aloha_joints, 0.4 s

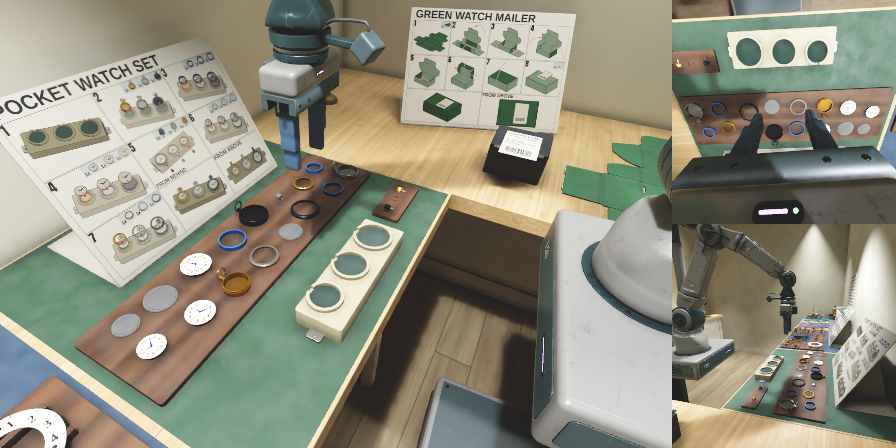R joints -2 20 6 106 -3 54 12, 525 58 213, 0 0 -100, 4 100 0, 54. Torso joints 576. Base. Camera 301 467 468, 31 -71 -64, -91 -41 2
[-0.033, 0.346, 0.112, 1.854, -0.048, 0.947, 0.205, 0.49, 0.576, 0.000, 0.000, 0.000]

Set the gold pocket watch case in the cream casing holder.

[-0.159, 0.570, 0.113, 1.707, -0.084, 0.864, 0.355, 0.49, 0.576, 0.000, 0.000, 0.000]
